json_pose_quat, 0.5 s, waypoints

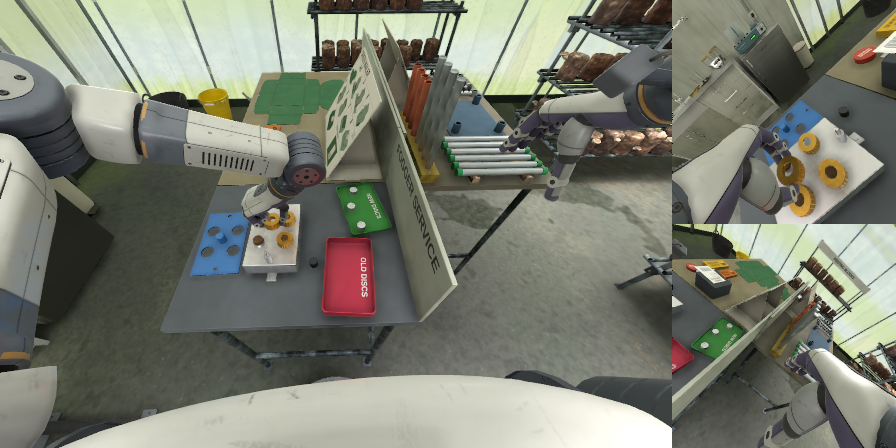R 398 -344 312, 0 0 -100, 100 0 0, 96, tips 15 -12 123, 21 106 124, 4 106 125, -13 107 122, -28 104 102. L 500 112 107, 0 0 -100, -20 -98 0, 33, tips 15 -21 124, 23 -71 125, 6 -68 125, -10 -43 56, -22 -42 51. Base. Head -6 52. Camera 124 -7 557, 61 -6 -79, -10 -99 0
{"right": {"position": [0.398, -0.344, 0.312], "rotation": [0.000, 0.707, 0.707, 0.000], "gripper": 0.096, "thumb": [0.015, -0.012, 0.123], "index": [0.021, 0.106, 0.124], "middle": [0.004, 0.106, 0.125], "ring": [-0.013, 0.107, 0.122], "little": [-0.028, 0.104, 0.102]}, "left": {"position": [0.500, 0.112, 0.107], "rotation": [0.001, 0.995, -0.102, 0.000], "gripper": 0.033, "thumb": [0.015, -0.021, 0.124], "index": [0.023, -0.071, 0.125], "middle": [0.006, -0.068, 0.125], "ring": [-0.010, -0.043, 0.056], "little": [-0.022, -0.042, 0.051]}, "base": [0.000, 0.000, 0.000], "head": [-0.102, 0.909]}

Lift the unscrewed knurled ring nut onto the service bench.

{"right": {"position": [0.398, -0.345, 0.311]}, "left": {"position": [0.546, 0.004, 0.071], "rotation": [-0.002, 0.943, -0.332, 0.001], "gripper": 0.019, "thumb": [0.016, -0.040, 0.119], "index": [0.022, -0.059, 0.122], "middle": [0.006, -0.060, 0.123], "little": [-0.021, -0.042, 0.051]}}
